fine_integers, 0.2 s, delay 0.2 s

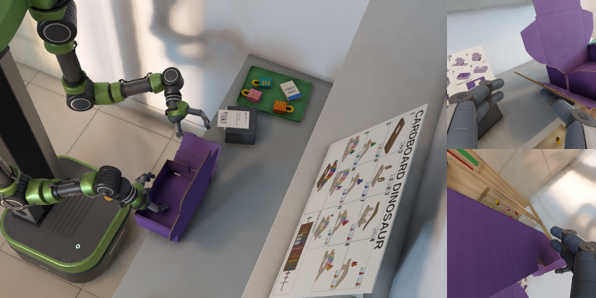R 503 5 814, 19 65 -73, -79 55 28, 94, tips 0 -57 145, 12 55 147, -12 55 147. L 542 257 869, 91 -41 -2, -38 -83 -40, 57, tips 0 38 145, 12 -36 147, -12 -36 147. Base. Camera 998 -696 2471, -18 49 -85, 91 40 4
50292,479,81440,-10676,23127,7501,9429,0,-5658,14541,1152,5475,14654,-1151,5486,14653,54228,25650,86850,20444,-9099,21937,5736,0,3809,14542,1152,-3631,14690,-1151,-3643,14667,0,0,0

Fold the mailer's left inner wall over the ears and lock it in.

50320,381,80297,-10549,23453,7900,10799,0,-7040,14254,1151,5514,14645,-1152,5535,14643,57508,20867,89181,20663,-4743,17542,5499,0,3644,14538,1151,-3596,14686,-1151,-3543,14667,-3,2,-3
